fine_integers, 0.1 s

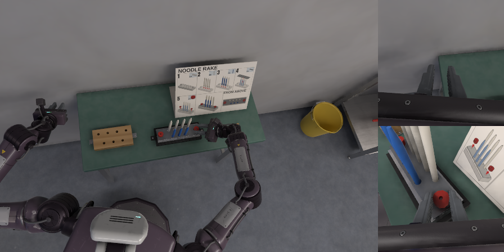R 638 -127 61, 1 79 -62, 100 -1 0, 26. L 447 475 239, 73 25 -64, 32 -95 0, 21. Base. Camera 137 -33 1334, 37 -4 -93, 31 -94 16
63776,-12681,6078,-16875,-16746,-8198,2615,44711,47493,23904,-26900,-4438,-12585,2085,0,0,0

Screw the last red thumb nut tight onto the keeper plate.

63697,-12676,6098,-18106,-15791,-8784,1797,44675,47500,23915,-26897,-4436,-12589,2085,-1,-6,-4
